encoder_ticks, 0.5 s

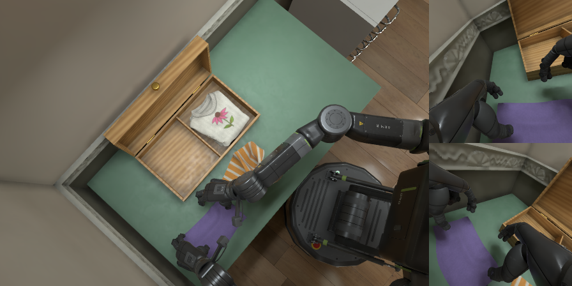R joints 92 -5 -84 56 63 -62 65, 619 161 874, -12 28 -95, 99 11 -9, 67, tips 15 6 124, 23 88 125, 7 89 125, -10 40 66, -21 39 59. L joints 81 50 -67 78 70 -63 30, 643 302 875, -5 -18 -98, -100 0 5, 68, tips 15 -5 124, 23 -88 125, 6 -88 125, -10 -40 66, -21 -39 59. Torso joints 212. Base. Camera 628 150 2115, 5 -15 -99, -94 -33 0
3093,1993,1090,2682,2766,1348,2784,67,15,6,124,23,88,125,7,89,125,-10,40,66,-21,39,59,2975,2612,1284,2935,2848,1327,2390,68,15,-5,124,23,-88,125,6,-88,125,-10,-40,66,-21,-39,59,212,0,0,2048

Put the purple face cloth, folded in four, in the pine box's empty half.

3089,2008,1094,2654,2910,1470,2529,68,15,5,124,23,88,125,7,89,125,-10,40,66,-21,40,59,2914,2723,1302,3173,2709,1346,2735,68,15,-5,124,23,-88,125,6,-89,125,-10,-40,66,-21,-39,59,211,0,0,2048
